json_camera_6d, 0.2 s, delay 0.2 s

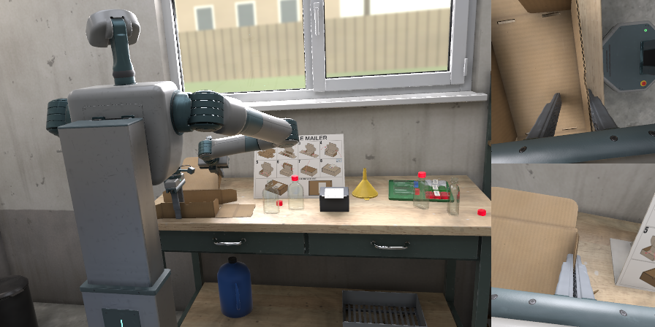R -115 49 1972, 17 40 90, 99 -3 -17, 2. L -282 218 1844, 12 96 26, -15 27 -95, 48. Base. Camera 690, -8 -96 -26
{"right": {"position": [-0.115, 0.049, 1.972], "rotation": [0.036, -0.916, 0.399, 0.985, -0.035, -0.168], "gripper": 0.002}, "left": {"position": [-0.282, 0.218, 1.844], "rotation": [0.982, -0.079, -0.174, -0.146, 0.272, -0.951], "gripper": 0.048}, "base": [0.000, 0.000, 0.000]}

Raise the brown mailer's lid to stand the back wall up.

{"right": {"position": [-0.115, 0.044, 1.976], "rotation": [0.042, -0.904, 0.426, 0.986, -0.031, -0.162], "gripper": 0.030}, "left": {"position": [-0.283, 0.229, 1.845], "rotation": [0.981, -0.085, -0.177, -0.151, 0.247, -0.957], "gripper": 0.049}, "base": [0.000, 0.000, 0.000]}
